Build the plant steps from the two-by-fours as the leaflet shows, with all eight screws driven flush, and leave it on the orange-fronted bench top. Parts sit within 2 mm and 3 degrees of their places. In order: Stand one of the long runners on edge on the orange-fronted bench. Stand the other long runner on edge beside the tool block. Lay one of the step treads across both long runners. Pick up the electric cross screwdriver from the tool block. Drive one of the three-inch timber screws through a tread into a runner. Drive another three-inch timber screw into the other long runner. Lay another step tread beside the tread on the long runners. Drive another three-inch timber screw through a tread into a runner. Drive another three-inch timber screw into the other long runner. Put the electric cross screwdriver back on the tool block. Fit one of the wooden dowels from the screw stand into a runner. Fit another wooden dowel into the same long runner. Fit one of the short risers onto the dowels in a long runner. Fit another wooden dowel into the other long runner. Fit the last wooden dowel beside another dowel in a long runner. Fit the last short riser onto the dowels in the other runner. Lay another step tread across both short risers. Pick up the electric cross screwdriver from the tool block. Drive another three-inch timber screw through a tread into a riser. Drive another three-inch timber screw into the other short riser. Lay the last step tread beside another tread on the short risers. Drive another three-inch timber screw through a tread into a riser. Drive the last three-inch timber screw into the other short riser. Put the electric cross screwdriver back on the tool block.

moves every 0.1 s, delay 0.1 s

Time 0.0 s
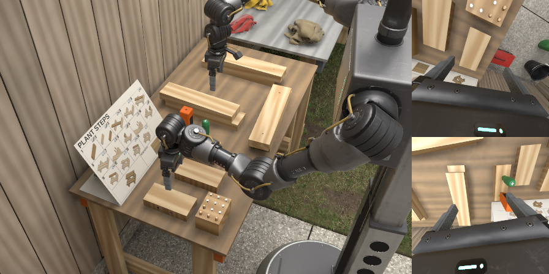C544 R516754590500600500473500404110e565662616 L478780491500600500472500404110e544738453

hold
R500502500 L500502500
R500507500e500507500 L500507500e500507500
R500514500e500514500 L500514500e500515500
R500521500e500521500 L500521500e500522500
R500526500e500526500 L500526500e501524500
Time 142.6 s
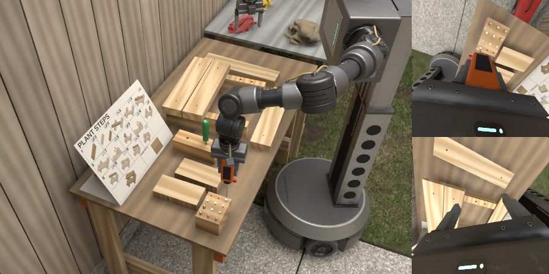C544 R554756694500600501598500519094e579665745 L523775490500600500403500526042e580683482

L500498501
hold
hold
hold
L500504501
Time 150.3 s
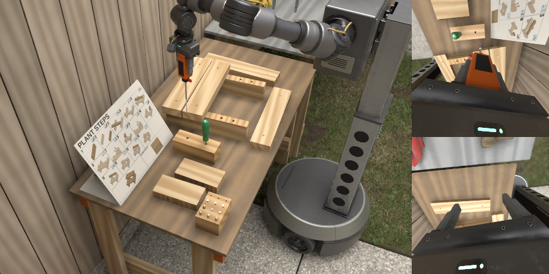C544 R602756734500600500596500471094e647665767 L487739589500600500427500568042e529660546

L526499569e496490546
L527499570e499488551
L527498570e501490554
L526498569e501496554
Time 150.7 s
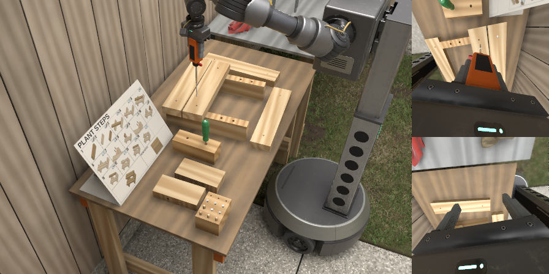C544 R601756734501600500596500471094e647665767 L497739615500600500427500568042e528656563

L526499569e503499556
L526500568e506501558
L525499568e511502559
L525499566e514503559
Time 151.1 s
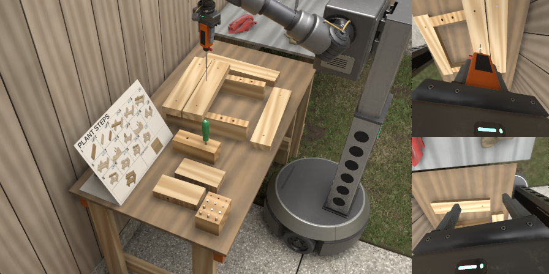C544 R601756734501600500596500471094e647665767 L507739642500600500427500568042e529655586

L525499564e517504558
L522501557e518506552
L518504548e518508545
L512511532
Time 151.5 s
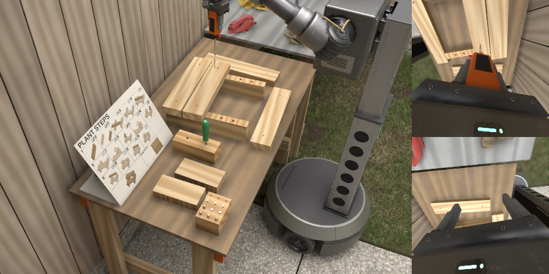C544 R602756734500600500596500471094e647665767 L517739667500600500427500568042e535657608

L507515518
L503512507
hold
hold
